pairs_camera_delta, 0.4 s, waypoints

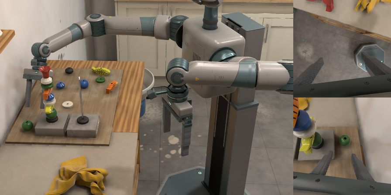R -518 36 1972, -11 99 0, -97 -11 20, 62. L 97 143 1426, 0 85 53, -38 -48 79, 128. Base. Camera 2018, 0 -85 -52

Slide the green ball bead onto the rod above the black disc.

R: position x=-23 y=+38 z=-44 rotation rx=+0.2 ry=-6.4 rz=-3.4 | L: position x=+0 y=+0 z=+0 | base forward=+0 left=+0 turn_left=+0.0
